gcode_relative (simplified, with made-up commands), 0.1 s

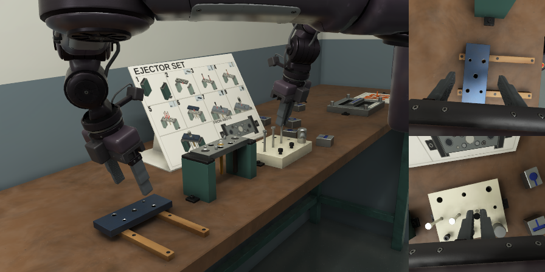R 506 -282 97, 29 -4 -95, -14 -99 0, 10. L 536 237 87, -1 -33 -94, -100 3 0, 75. Base. Camera -15 655 375, 63 -72 -29, -76 -65 -4

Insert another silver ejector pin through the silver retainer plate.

T1 G91 G1 X0.1 Y0.3 Z3.5 A0.0 B0.0 C0.0 S0.3
